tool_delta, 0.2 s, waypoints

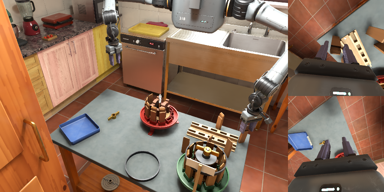R -188 629 1276, 0 100 0, 72 0 69, 40. L 562 823 852, 0 100 0, -96 0 -27, 48. Base. Camera 1731, 0 58 82, 100 0 0

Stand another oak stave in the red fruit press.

R499500501499500501500 L500501500500500500460 B500500500
